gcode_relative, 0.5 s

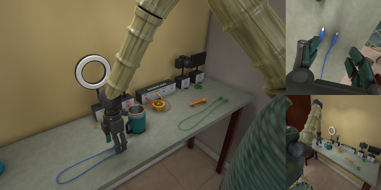R 627 33 71, 1 3 -100, -99 16 0, 72. Base. Camera 162 316 624, 61 -61 -51, -72 -69 -4

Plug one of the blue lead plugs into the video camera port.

G91 G1 X-1.7 Y-15.6 Z-11.2 A19.6 B-2.9 C-1.7 S26.6
